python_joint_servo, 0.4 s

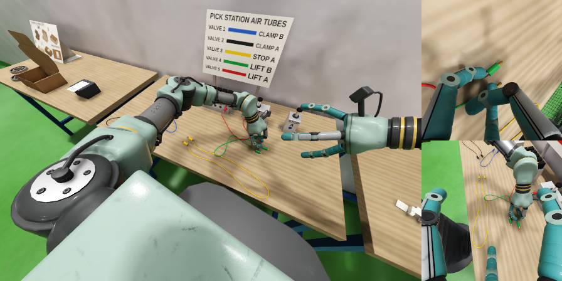R joints 60 34 -35 122 -116 95 -97, 436 -30 317, 9 81 -58, 83 -38 -40, 142, tips 0 -82 147, 71 41 147, -71 41 147. L joints 79 26 -103 71 -81 54 -66, 594 51 40, 6 -54 -84, 9 -83 54, 29, tips 0 -29 102, 17 -10 146, -17 -9 147. Torso joints 431. Base. Head 33 52. Camera 91 40 609, 52 33 -79, 54 -84 0
right.servo_j([1.041, 0.598, -0.608, 2.133, -2.019, 1.659, -1.690])
right.gripper.move(0.142)
right.move_thumb(0.000, -0.082, 0.147)
right.move_index(0.071, 0.041, 0.147)
right.move_middle(-0.071, 0.041, 0.147)
left.servo_j([1.387, 0.451, -1.797, 1.242, -1.417, 0.934, -1.146])
left.gripper.move(0.029)
left.move_thumb(0.000, -0.029, 0.102)
left.move_index(0.017, -0.010, 0.146)
left.move_middle(-0.017, -0.009, 0.147)
torso.move(0.431)
base.move(0.000, 0.000, 0.000)
head.move(0.569, 0.905)

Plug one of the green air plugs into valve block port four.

left.servo_j([1.354, 0.404, -1.794, 1.191, -1.414, 0.927, -1.173])
